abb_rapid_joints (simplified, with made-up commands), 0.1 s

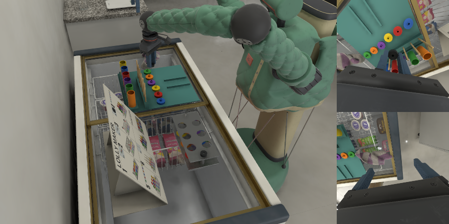R joints -11 117 24 104 119 -94 23, 631 -555 273, 0 0 -100, 0 -100 0, 110. L joints 134 15 -119 103 -50 70 18, 674 -91 178, 0 -1 -100, 77 63 0, 26. Torso joints 475. Base. Camera 967 1026 906, -24 -70 -67, -95 32 0
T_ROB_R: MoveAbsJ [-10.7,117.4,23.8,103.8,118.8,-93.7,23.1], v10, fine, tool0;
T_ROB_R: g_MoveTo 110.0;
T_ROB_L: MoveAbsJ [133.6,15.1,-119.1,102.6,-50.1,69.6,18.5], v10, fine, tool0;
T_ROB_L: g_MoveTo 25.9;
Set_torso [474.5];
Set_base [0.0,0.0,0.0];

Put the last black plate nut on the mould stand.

T_ROB_R: MoveAbsJ [-10.7,117.5,23.9,103.7,118.8,-93.8,23.1], v10, fine, tool0;
T_ROB_L: MoveAbsJ [136.5,19.1,-122.7,107.7,-49.9,68.1,25.8], v300, fine, tool0;
T_ROB_L: g_MoveTo 0.0;
Set_torso [473.7];
